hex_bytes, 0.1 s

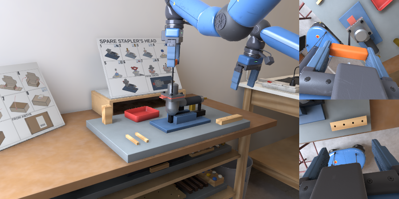R 383 216 1036, -11 98 17, 83 0 55, 94. L 92 123 976, 0 100 0, 27 0 96, 75. Base. Camera 419, 1 27 96, 100 -2 0

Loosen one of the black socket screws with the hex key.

8008008008008008000008008008008017FFA8E4E0800800800
